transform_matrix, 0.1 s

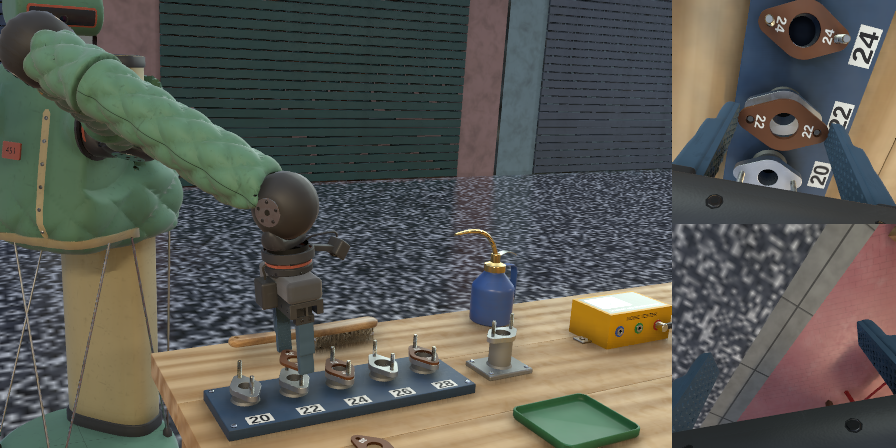R 538 75 332, 0 0 -100, 0 100 0, 110. L 638 892 71, -7 6 -100, 71 71 0, 69. Camera 1470 1233 454, -92 -32 -22, -34 94 4
right matrix: -1.000 0.000 -0.002 0.538 0.000 1.000 -0.002 0.075 0.002 -0.002 -1.000 0.332; gripper: 0.110
left matrix: -0.704 0.707 -0.069 0.638 0.704 0.707 0.063 0.892 0.093 -0.004 -0.996 0.071; gripper: 0.069

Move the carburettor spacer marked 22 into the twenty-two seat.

right matrix: -1.000 0.000 -0.002 0.538 0.000 1.000 -0.003 0.075 0.002 -0.003 -1.000 0.332
left matrix: -0.704 0.707 -0.069 0.638 0.704 0.708 0.064 0.892 0.094 -0.004 -0.996 0.068; gripper: 0.058
